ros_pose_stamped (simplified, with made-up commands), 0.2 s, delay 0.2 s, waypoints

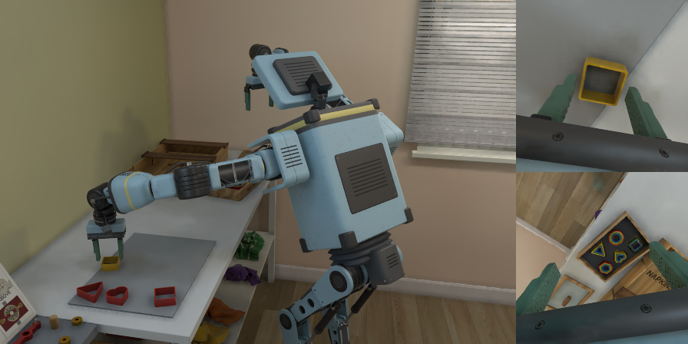R 431 20 411, 0 0 -100, 0 100 0, 110. L 268 760 48, -1 0 -100, 52 85 -1, 61. Base. Camera -1098 1235 841, 74 -58 -35, -62 -79 1
right_pose: {position: {x: 0.4314, y: 0.0202, z: 0.4110}, orientation: {x: 0.000, y: 1.000, z: 0.000, w: 0.001}}
right_gripper: {position: 0.1100}
left_pose: {position: {x: 0.2685, y: 0.7601, z: 0.0480}, orientation: {x: -0.271, y: -0.963, z: 0.002, w: 0.004}}
left_gripper: {position: 0.0606}
base: {forward: 0.0000, left: 0.0000, turn_left: 0.000}

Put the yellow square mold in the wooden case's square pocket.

right_pose: {position: {x: 0.4314, y: 0.0208, z: 0.4108}, orientation: {x: 0.000, y: 1.000, z: 0.000, w: 0.000}}
left_pose: {position: {x: 0.2685, y: 0.7601, z: 0.0360}, orientation: {x: -0.276, y: -0.961, z: 0.001, w: 0.004}}
base: {forward: 0.0001, left: -0.0003, turn_left: 0.000}
